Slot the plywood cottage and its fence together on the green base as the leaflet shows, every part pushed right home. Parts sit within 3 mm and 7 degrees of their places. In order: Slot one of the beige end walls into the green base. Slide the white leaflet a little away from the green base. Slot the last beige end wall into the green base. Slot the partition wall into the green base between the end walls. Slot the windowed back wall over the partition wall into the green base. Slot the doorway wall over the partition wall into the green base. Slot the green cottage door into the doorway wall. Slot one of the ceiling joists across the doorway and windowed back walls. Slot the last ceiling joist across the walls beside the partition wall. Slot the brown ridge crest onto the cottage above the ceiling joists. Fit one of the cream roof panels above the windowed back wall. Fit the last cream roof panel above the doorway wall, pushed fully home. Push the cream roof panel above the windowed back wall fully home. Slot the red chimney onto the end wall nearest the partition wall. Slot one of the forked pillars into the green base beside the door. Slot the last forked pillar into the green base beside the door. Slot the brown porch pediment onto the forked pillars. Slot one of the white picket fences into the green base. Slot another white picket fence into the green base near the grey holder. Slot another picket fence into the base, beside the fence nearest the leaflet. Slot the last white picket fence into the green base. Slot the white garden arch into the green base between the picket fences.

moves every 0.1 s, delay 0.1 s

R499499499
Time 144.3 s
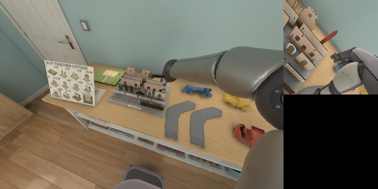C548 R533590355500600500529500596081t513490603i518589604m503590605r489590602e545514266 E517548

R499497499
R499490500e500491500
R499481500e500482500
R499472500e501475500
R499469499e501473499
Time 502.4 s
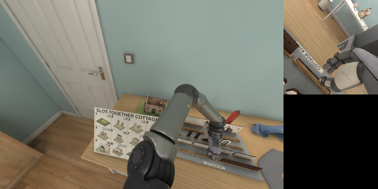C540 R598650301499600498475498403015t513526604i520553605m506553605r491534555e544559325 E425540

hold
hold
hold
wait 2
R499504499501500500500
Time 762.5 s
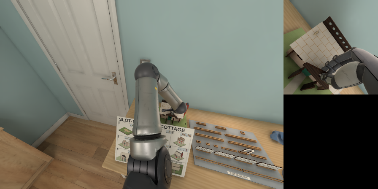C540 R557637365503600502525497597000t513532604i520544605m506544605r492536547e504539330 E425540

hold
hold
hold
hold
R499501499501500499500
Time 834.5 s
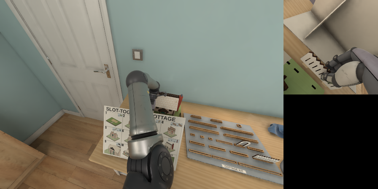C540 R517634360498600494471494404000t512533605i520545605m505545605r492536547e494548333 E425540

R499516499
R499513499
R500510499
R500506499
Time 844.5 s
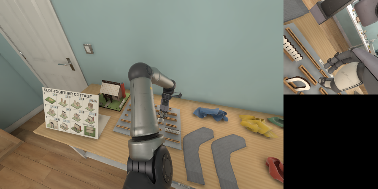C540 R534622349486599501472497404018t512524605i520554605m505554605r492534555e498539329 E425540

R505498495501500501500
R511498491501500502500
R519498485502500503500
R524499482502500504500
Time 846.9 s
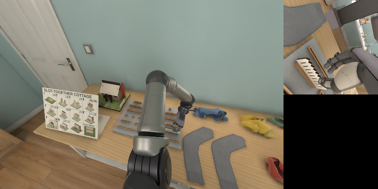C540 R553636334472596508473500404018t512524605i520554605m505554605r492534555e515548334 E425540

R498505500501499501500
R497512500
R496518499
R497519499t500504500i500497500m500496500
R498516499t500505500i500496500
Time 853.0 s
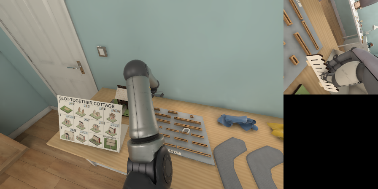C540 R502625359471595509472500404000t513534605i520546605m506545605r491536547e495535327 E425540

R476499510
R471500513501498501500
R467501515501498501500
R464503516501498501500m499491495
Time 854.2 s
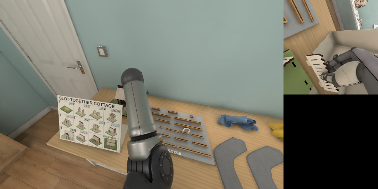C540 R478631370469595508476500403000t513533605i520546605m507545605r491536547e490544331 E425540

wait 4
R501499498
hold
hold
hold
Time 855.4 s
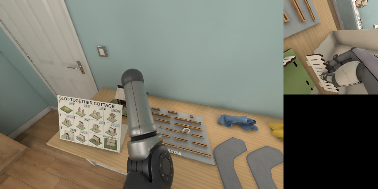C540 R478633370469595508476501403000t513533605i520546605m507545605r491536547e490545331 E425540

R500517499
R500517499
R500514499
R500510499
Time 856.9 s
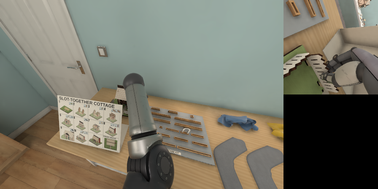C540 R478642370470595509477502403000t513533605i520546605m507544605r491536547e491551334 E425540

R500503499
R500503499
R500503499
R500504499
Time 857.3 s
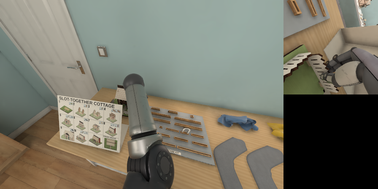C540 R478643370470595509477502403000t513533605i521545605m507544605r491536547e491552334 E425540

R500504500
R500504499
R499504499
R499505499
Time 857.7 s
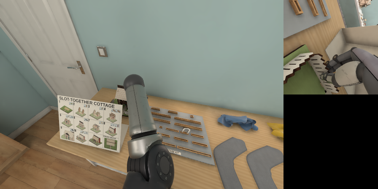C540 R478644371470595509477502403000t513533605i520545605m507544605r491536547e491553335 E425540

R499505499
R499505500
R499505500
R500499499
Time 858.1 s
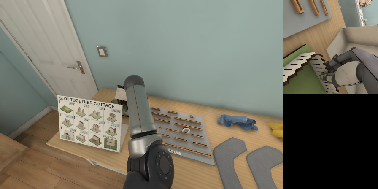C540 R478645371470595509477502403000t513533605i520545605m507544605r491536547e491554335 E425540

hold
hold
hold
R499500499
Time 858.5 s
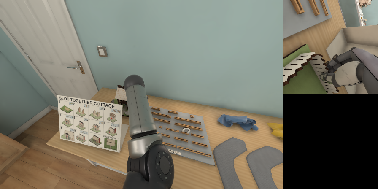C540 R478645370470595509477502403000t513533605i520545605m507544605r491536547e491554335 E425540

hold
Rt501514495i498496498m498492495
Rt501507498i499498499m499496498
Rt500499500i501500500m501500500
Rt500498500i501502500m501502500
Rt500497500i500503500m500503500
Rt500497500i500504500m500504500
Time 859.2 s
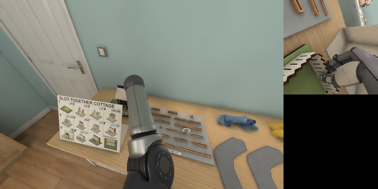C540 R478645370470595509477502403003t513530605i521546605m507545605r491536547e491554335 E425540

R500499499t500492499i500509500m500509500r500499502
Rt500494499i500506500m499508500r501498505
Rr501498507
hold
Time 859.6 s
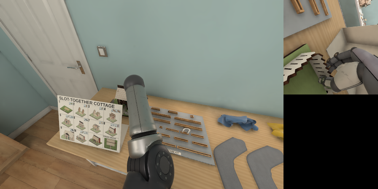C540 R478645370470595509477502403017t513524604i521554605m507553605r491534550e491554335 E425540

Rr500500504
Rm499500500
Rt499500500
Rr500500501
hold
R500494499
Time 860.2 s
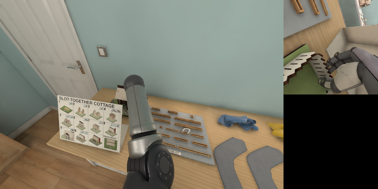C540 R478645370470595509477502403018t512524604i520554605m505555605r492534555e491554335 E425540

R500488499
R500481499
R500476499
R504475498
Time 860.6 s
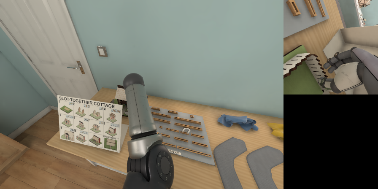C540 R478641370470595509476502403018t512524604i520554605m505555605r492534555e491551334 E425540

R510478496
R518484494499500499500
R528490491499501498500
R537495489499501496500
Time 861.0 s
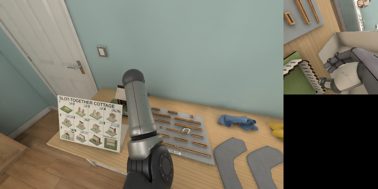C540 R482634369470595509476502403018t512524604i520554605m505555605r492534555e491546332 E425540

R544498486499501495500
R550499483498500494500
R556499481498500494500
R560499479498500494500e508499501
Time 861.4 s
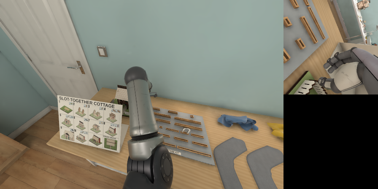C540 R497634365476597508476502403018t512524604i520554605m505555605r492534555e494543331 E425540

R562498478498500493500
R562497477498500493500
R562495476498501493500
R562494475498501493500
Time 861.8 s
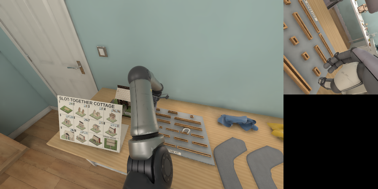C540 R519633358483598506475501403018t512524604i520554605m505555605r492534555e497543331 E425540

R562492475498501493500
R561491474498500493500e512508504
R561489474498500494500e512510505
R559488474498500494500
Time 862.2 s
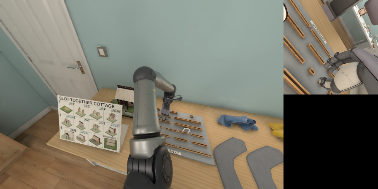C540 R541631349490599504474501403018t512524604i520554605m505555605r492534555e502543332 E425540

R555488475498500494500
R550489476498500494500
R545489478498500495500
R539491480499500496500
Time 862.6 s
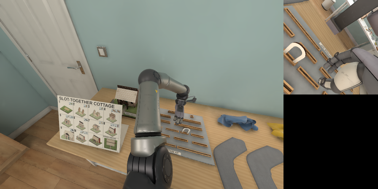C540 R560627341497600501474500403018t512524604i520554605m505555605r492534555e507547334 E425540

R533494482499500497500
R525499486
R518504489
R510505493
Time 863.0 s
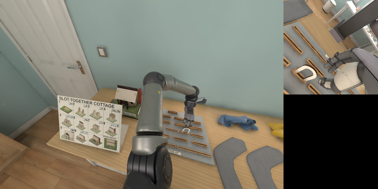C540 R571626335500600500474500403018t512524604i520554605m505555605r492534555e512550335 E425540

R505503496
hold
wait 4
R498499500
hold
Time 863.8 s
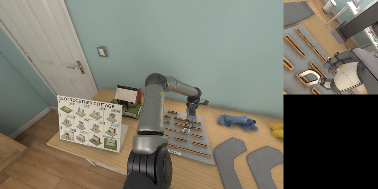C540 R573627334500600500474500403018t512524604i520554605m505555605r492534555e514552335 E425540

hold
hold
R498505498503501499500
R498510496505501498500
R498515495505500498500
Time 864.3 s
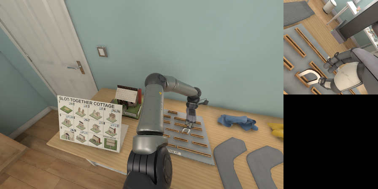C540 R573628334500600501474501403018t512524604i520554605m505555605r492534555e513552335 E425540

R499515496504500499500t500504500i499497500m500497500e500504501
R499513497i499496500m500496500e501505501
R499510498t500504500m500496500e501507502
R499506499t500504500i500496500m500496500e501504501
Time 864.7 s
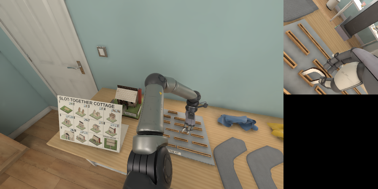C540 R573633333502600506474506404014t512526604i520552605m505553605r492534555e514552335 E425540

Rt500504500i500496500m500496500
Ri500496500m500496500
Rt500504500i500496500m500496500
Rt500504500i500495500m500496500
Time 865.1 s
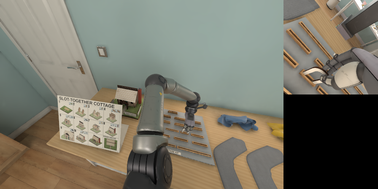C540 R573634333502600506474506404005t513530604i520547605m505548605r492534555e514553335 E425540

Rt500504500i500495500m500495500
Rt500502499i500499499m500499499
Rt501508497i499498498m500498498r500500499
Rt502514494i499496497m500496497r500500497
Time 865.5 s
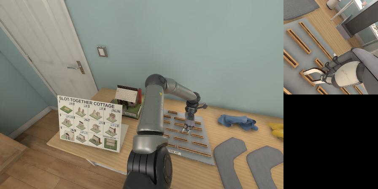C540 R573634333502600506474506404001t512531605i520544606m505545606r492534555e514553336 E425540

Rt502514494i498494497m500495497
R499496499t501513495m499494497
R499491499t501512496m499494497r500500498
R499484499r500500498
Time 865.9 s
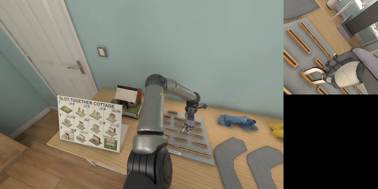C540 R573634333502600506474506404000t513533604i519545605m506545605r492534553e514553335 E425540

R499478500r500500498
R498473502
R496471505r500500498
R494471509
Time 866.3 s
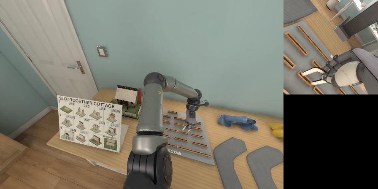C540 R573628333502600506474506404000t513533604i519545605m505545605r492534551e512550335 E425540

R492475512500501500500
R493481511r500501498
hold
hold
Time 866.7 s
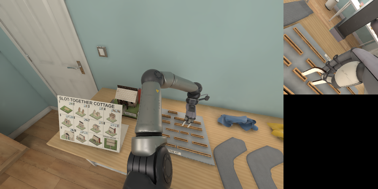C540 R571619337502600506473506404000t513533604i519545605m505545605r492534549e510547334 E425540

hold
Rr500501499
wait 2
B505500500
B513500500
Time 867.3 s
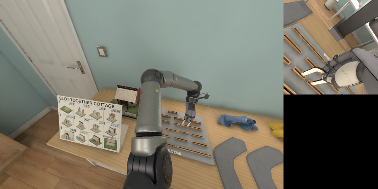C540 R571618338502600506473506404000t513533604i519545605m505545605r492536547e509546333 E425540

B523500500
B531500500
B540500500
B547500500
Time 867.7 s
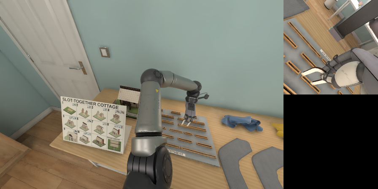C540 R570619338502600506473506404000t513533604i519545605m505545605r492536547e508546334 E425540

B554500500
B559500500
B564500500
B567500500
